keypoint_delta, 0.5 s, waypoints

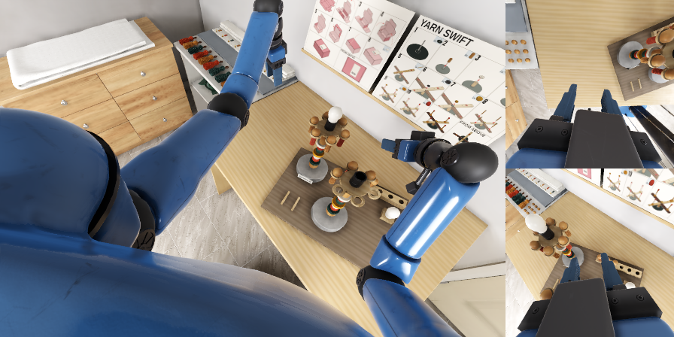R 403 484 384, 3 68 73, 100 0 -4, 42. L 77 483 689, 16 98 7, 39 0 -92, 48. Base. Camera 874, 0 85 53, 100 0 0

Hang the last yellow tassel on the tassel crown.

R606672545446505468441505510 L500500500 B500500500
